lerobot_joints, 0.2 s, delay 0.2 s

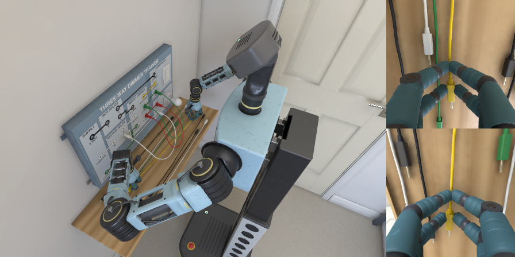R joints 53 73 -88 99 74 -58 34, 392 -373 36, 0 3 -100, 100 -6 0, 0, tips 18 -4 131, 19 7 131, -19 10 131, -19 -13 132. L joints 55 40 -86 92 64 -71 54, 448 163 36, 0 -4 -100, -100 0 0, 0, tips 19 3 132, 19 -7 132, -19 -11 130, -19 12 130. Torso joints 797. Base. Camera 2 545 1016, 26 -62 -74, -90 -43 5
{"right_j1.pos": 52.7, "right_j2.pos": 72.9, "right_j3.pos": -87.9, "right_j4.pos": 99.5, "right_j5.pos": 73.7, "right_j6.pos": -58.0, "right_j7.pos": 33.8, "right_grip.pos": 0, "right_thumb_x.pos": 18.4, "right_thumb_y.pos": -4.2, "right_thumb_z.pos": 130.8, "right_index_x.pos": 18.6, "right_index_y.pos": 6.8, "right_index_z.pos": 131.2, "right_middle_x.pos": -18.6, "right_middle_y.pos": 9.5, "right_middle_z.pos": 131.3, "right_ring_x.pos": -18.6, "right_ring_y.pos": -12.8, "right_ring_z.pos": 131.7, "left_j1.pos": 55.5, "left_j2.pos": 40.3, "left_j3.pos": -85.7, "left_j4.pos": 91.6, "left_j5.pos": 64.0, "left_j6.pos": -71.0, "left_j7.pos": 54.0, "left_grip.pos": 0, "left_thumb_x.pos": 18.9, "left_thumb_y.pos": 3.4, "left_thumb_z.pos": 131.7, "left_index_x.pos": 18.6, "left_index_y.pos": -7.2, "left_index_z.pos": 132.4, "left_middle_x.pos": -18.6, "left_middle_y.pos": -10.8, "left_middle_z.pos": 130.4, "left_ring_x.pos": -18.6, "left_ring_y.pos": 11.9, "left_ring_z.pos": 130.3, "t1.pos": 797.0, "forward.pos": 0.0, "left.pos": 0.0, "turn_left.pos": 0.0}

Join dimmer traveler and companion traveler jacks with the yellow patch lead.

{"right_j1.pos": 53.0, "right_j2.pos": 74.6, "right_j3.pos": -87.8, "right_j4.pos": 102.5, "right_j5.pos": 73.3, "right_j6.pos": -58.3, "right_j7.pos": 32.6, "right_grip.pos": 0, "right_thumb_x.pos": 18.4, "right_thumb_y.pos": 7.3, "right_thumb_z.pos": 124.8, "right_index_x.pos": 18.6, "right_index_y.pos": -12.6, "right_index_z.pos": 120.4, "right_middle_x.pos": -18.6, "right_middle_y.pos": -11.8, "right_middle_z.pos": 120.3, "right_ring_x.pos": -18.6, "right_ring_y.pos": 10.4, "right_ring_z.pos": 120.7, "left_j1.pos": 55.6, "left_j2.pos": 42.9, "left_j3.pos": -85.8, "left_j4.pos": 96.3, "left_j5.pos": 63.4, "left_j6.pos": -71.0, "left_j7.pos": 53.6, "left_grip.pos": 0, "left_thumb_x.pos": 18.9, "left_thumb_y.pos": -11.6, "left_thumb_z.pos": 123.3, "left_index_x.pos": 18.6, "left_index_y.pos": 16.4, "left_index_z.pos": 119.5, "left_middle_x.pos": -18.6, "left_middle_y.pos": 7.2, "left_middle_z.pos": 121.4, "left_ring_x.pos": -18.6, "left_ring_y.pos": -5.8, "left_ring_z.pos": 122.3, "t1.pos": 797.1, "forward.pos": 0.0, "left.pos": 0.0, "turn_left.pos": 0.0}
